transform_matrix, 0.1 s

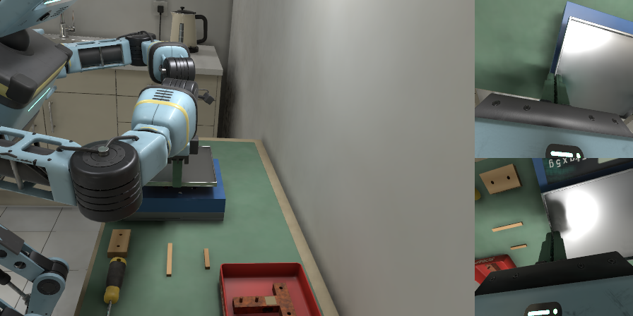R 486 -101 924, 0 1 -100, 1 100 1, 3. L 487 106 925, 0 0 -100, -1 -100 0, 3. Base. Camera 468 -926 1393, 17 88 -43, 99 -14 9
right matrix: -1.000 0.011 0.003 0.486 0.011 1.000 0.009 -0.101 -0.003 0.009 -1.000 0.924; gripper: 0.003
left matrix: 1.000 -0.013 0.002 0.487 -0.013 -1.000 0.000 0.106 0.002 -0.001 -1.000 0.925; gripper: 0.003
base: 0.000 0.000 0.000

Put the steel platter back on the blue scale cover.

right matrix: -1.000 0.013 -0.002 0.486 0.013 1.000 0.005 -0.102 0.003 0.004 -1.000 0.921; gripper: 0.000
left matrix: 1.000 -0.019 0.006 0.487 -0.019 -1.000 0.004 0.107 0.006 -0.005 -1.000 0.921; gripper: 0.000
